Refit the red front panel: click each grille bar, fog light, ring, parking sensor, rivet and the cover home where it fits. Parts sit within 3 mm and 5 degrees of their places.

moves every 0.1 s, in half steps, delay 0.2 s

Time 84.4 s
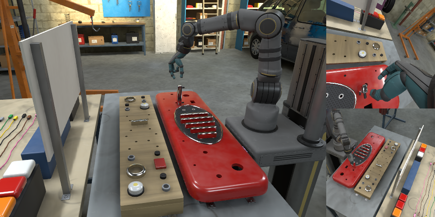C525 R517582518519595476430530565017t513518604i513559605m505537562e596521475

R492492477533530474500
R491500479533530474500
R489508480533530474500
R486514483533532477500
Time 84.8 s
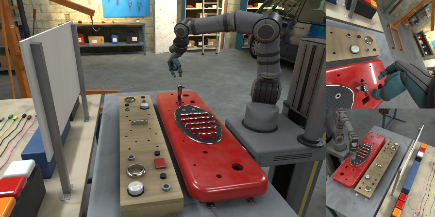C525 R517580515529595490446525581018t513518604i513560605m505537563e591523466

R486518486533532477500
R485520490533532477500
R485522493533530477500
R485526493530528477500
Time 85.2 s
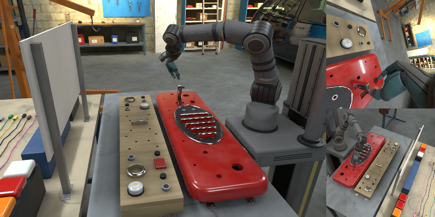C525 R515582512542591502467513593018t513518604i513560605m505537563e577533453

R489532494526524481500
R496536496517518486500
R504534499510510493500
R506524500
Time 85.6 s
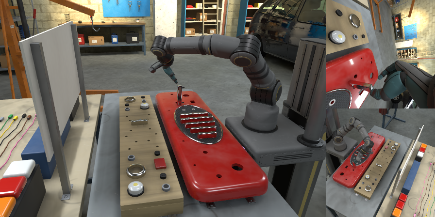C525 R513586511552585508480503598018t513518604i513560605m505537563e569541449

R504514502
hold
hold
hold
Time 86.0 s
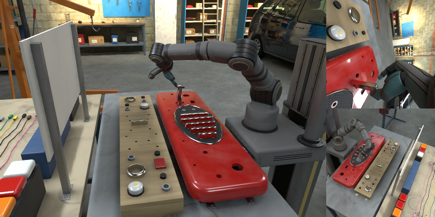C525 R514589511554584509483500599018t513518604i513560605m505537563e566544448

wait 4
R500500503
hold
hold
R511516503500496500500
R521534505500494500500
R527542508500494500500
R524538508500496500500
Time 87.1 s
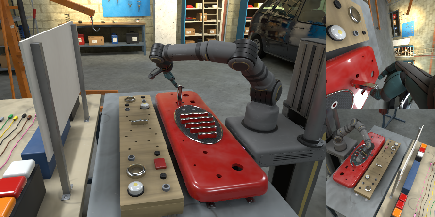C525 R515591511554584510482500598018t513518604i513560605m505537563e568543447

R520528506
R513522505
hold
R504512502t500503500i500497500
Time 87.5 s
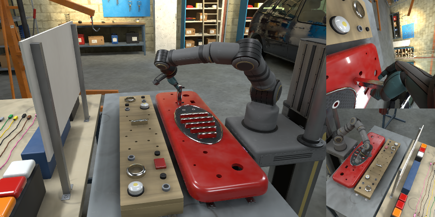C525 R518596512553584511480500598018t513518604i513560605m505537562e569543445

Rt500505500i500495500
Rt500505500m500500503
Rt500504500i500495500
Rt500504500i500495500
